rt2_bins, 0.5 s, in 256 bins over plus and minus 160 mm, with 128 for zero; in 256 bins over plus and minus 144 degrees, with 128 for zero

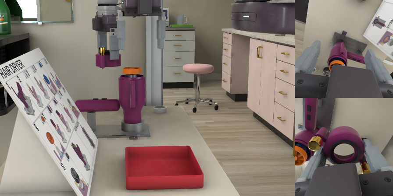R 533 -128 223, 0 1 -100, 43 -90 -1, 79. L 440 108 272, 0 1 -100, 98 20 0, 94. Base. Camera 500 1253 361, -6 -98 -20, -100 7 0

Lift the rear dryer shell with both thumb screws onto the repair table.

0 150 92 52 128 128 117 68 142 52 100 128 128 111 0 128 128 128
